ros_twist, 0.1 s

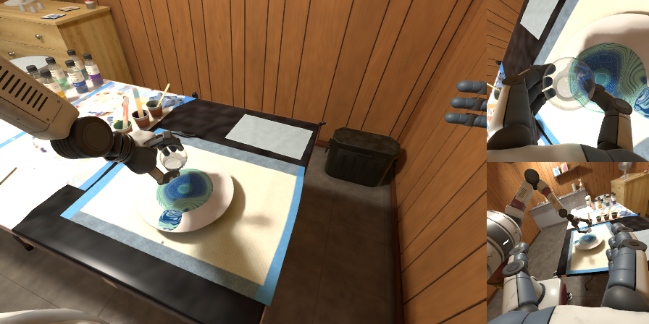R 533 -195 385, -4 100 -7, 97 2 -26, 126, tips 0 -75 145, 23 74 147, 0 74 147, -23 74 147. L 601 329 118, 64 -23 -73, -75 -41 -53, 48, tips 0 34 144, 23 -27 146, 0 -32 147, -23 -27 146. Camera 206 23 549, 70 21 -68, 28 -96 0

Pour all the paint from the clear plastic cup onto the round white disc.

right_twist: {linear: {x: 0.000, y: 0.001, z: 0.000}, angular: {x: 0.00, y: 0.00, z: 0.00}}
right_gripper: {position: 0.126}
right_thumb: {thumb_x: 0.000, thumb_y: 0.000, thumb_z: 0.000}
right_index: {index_x: 0.000, index_y: 0.000, index_z: 0.000}
right_middle: {middle_x: 0.000, middle_y: 0.000, middle_z: 0.000}
right_ring: {ring_x: 0.000, ring_y: 0.000, ring_z: 0.000}
left_twist: {linear: {x: -0.018, y: 0.007, z: 0.006}, angular: {x: -0.40, y: 0.20, z: 0.53}}
left_gripper: {position: 0.034}
left_thumb: {thumb_x: 0.000, thumb_y: 0.000, thumb_z: 0.000}
left_index: {index_x: 0.000, index_y: 0.000, index_z: 0.000}
left_middle: {middle_x: 0.000, middle_y: 0.000, middle_z: 0.000}
left_ring: {ring_x: 0.000, ring_y: 0.000, ring_z: 0.000}
